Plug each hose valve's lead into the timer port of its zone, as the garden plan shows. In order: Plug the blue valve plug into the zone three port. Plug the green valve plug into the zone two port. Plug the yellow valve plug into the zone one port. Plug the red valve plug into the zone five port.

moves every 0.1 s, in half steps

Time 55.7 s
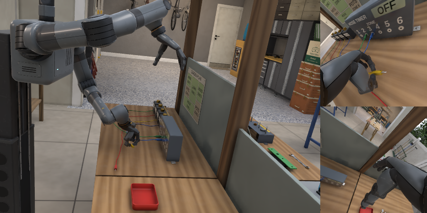C517 R513545554499600500600501495096t517487622i529606623m506607625r482607621e452512474 L480662584498599487448487416000t516466607i525445608m506456564r487458556e406601635

L508472541488464508500e494498505
L508476541488464508500
L508478541488466508500
L505480541488466508500
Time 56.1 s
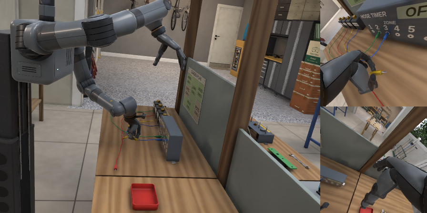C517 R513545554499600500600501495096t517487622i529606623m506607625r482607621e452512474 L482657592497597478470478407000t516466607i525445608m506455563r486457556e404601636

L505482541490466509500
L506486543490466509500
L506488543488464508500
L506492543488464508500
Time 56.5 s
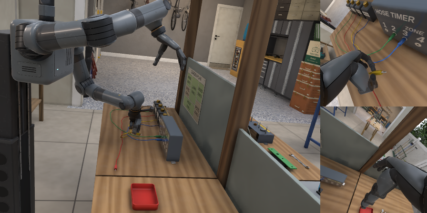C517 R513545554499600500600501495096t517487622i529606623m506607625r482607621e452512474 L483653602498594467500467406000t516466607i525445608m506455563r486457556e402602634

L506496543488466508500
L506502546488466508500
L508504544490466507500e504500499
L508508544490466507500e507500499
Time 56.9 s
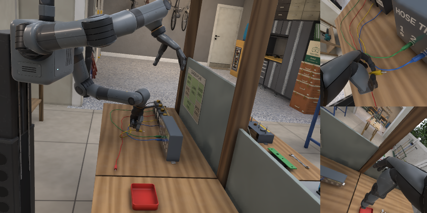C517 R513545554499600500600501495096t517487622i529606623m506607625r482607621e452512474 L485653611502591458526459412000t516466607i525445608m506455563r486457556e403602633

L506510546488466508500e507500496
L503516545488466508500e509500495
L505520544490466507500e510498496
L507524540490472507500
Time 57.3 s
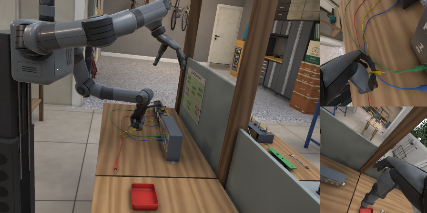C517 R513545554499600500600501495096t517487622i529606623m506607625r482607621e452512474 L487656621509587452550454426000t516466607i525445608m506455563r486457556e404602632

R500500500 L505526533491478505500
L503522524496484504500
L501516516499490501500
L501508507
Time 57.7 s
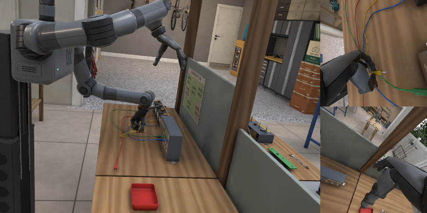C517 R513545554499600499600501495096t517487622i529606623m506607625r482607621e452512474 L488660626512585449560453436000t516466607i525445608m506455563r486457556e406602632

hold
hold
hold
hold
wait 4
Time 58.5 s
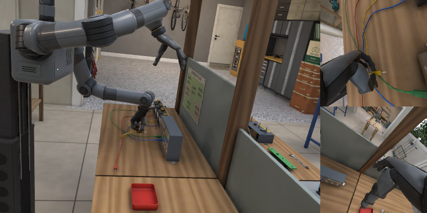C517 R513545554499600499600501495096t517487622i529606623m506607625r482607621e452512474 L488661626513585449560453436000t516466607i525445608m506455563r486457556e406602632

L513500502
L528502504501502499500
L541502506500504497500
L545504508500504497500
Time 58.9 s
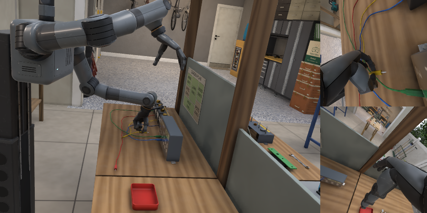C517 R513545554499600499600501495096t517487622i529606623m506607625r482607621e452512474 L493661627513585449559452435000t516466607i525445608m506455563r486457556e411600632

L551502508500504497500
L552500507
L542500505
L530500503
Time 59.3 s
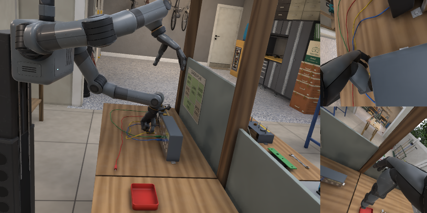C517 R513545554499600499600501494096t517487622i529606623m506607625r482607621e452512474 L504662629512585449557452433000t516466607i525445608m506455563r486457556e422596631

L520500504500500497500
L515498502
L511500503
L510500502
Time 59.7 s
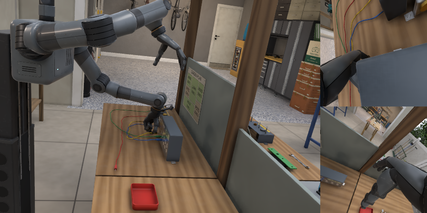C517 R513545554499600499600501494096t517487622i529606623m506607625r482607621e452512474 L507662629513585449556451433000t516466607i525445608m506455563r486457556e425594630

L511498501
L510498499
L510498499
L510498499
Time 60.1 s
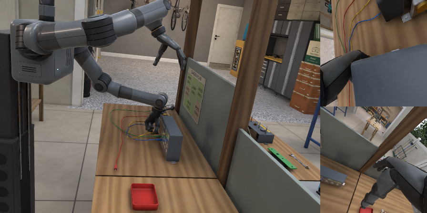C517 R513545554499600499600501495096t517487622i529606623m506607625r482607621e452512474 L509662629513585449556451434000t516466607i525445608m506455563r486457556e427593630

hold
hold
hold
L506498500502498496500t506481490i499517488r500500501
L508498500502494490500t506479488i499519486
